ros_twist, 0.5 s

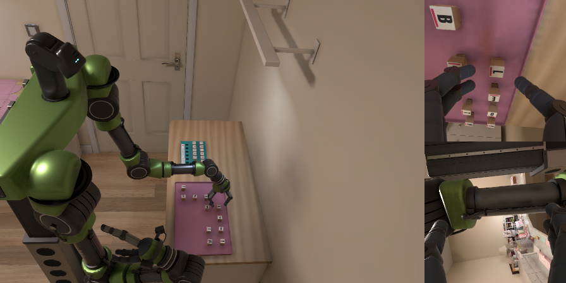R 177 -251 581, -95 29 -11, 10 -3 -99, 126, tips 0 -75 146, 12 74 147, -12 74 147. L 578 237 64, -2 -24 -97, 100 -1 -2, 52, tips 0 35 145, 12 -34 146, -12 -34 146. Base. Camera 348 -690 1410, 12 71 -69, 99 -7 10

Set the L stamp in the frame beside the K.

right_twist: {linear: {x: 0.000, y: 0.000, z: 0.000}, angular: {x: 0.00, y: 0.00, z: 0.00}}
right_gripper: {position: 0.126}
right_thumb: {thumb_x: 0.000, thumb_y: 0.000, thumb_z: 0.000}
right_index: {index_x: 0.000, index_y: 0.000, index_z: 0.000}
right_middle: {middle_x: 0.000, middle_y: 0.000, middle_z: 0.000}
left_twist: {linear: {x: 0.001, y: 0.003, z: 0.000}, angular: {x: 0.00, y: 0.00, z: 0.00}}
left_gripper: {position: 0.053}
left_thumb: {thumb_x: 0.000, thumb_y: 0.000, thumb_z: 0.000}
left_index: {index_x: 0.000, index_y: 0.000, index_z: 0.000}
left_middle: {middle_x: 0.000, middle_y: 0.000, middle_z: 0.000}
cmd_vel: {linear: {x: 0.000, y: 0.000}, angular: {z: 0.000}}
